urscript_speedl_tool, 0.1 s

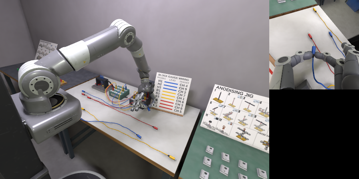R 116 571 774, 12 77 -63, -93 -14 -35, 5, tips 0 -17 159, 30 97 175, 0 11 161, -30 103 173. Camera 667, 2 49 87, 100 -4 0

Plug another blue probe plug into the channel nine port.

speedl(in_tool([-0.032, -0.003, -0.102, -0.65, -0.44, 0.88]), a=5)
rq_move(255)
set_thumb([0.000, 0.000, 0.000])
set_index([0.000, 0.000, 0.000])
set_middle([0.000, 0.000, 0.000])
set_ring([0.000, 0.009, -0.008])
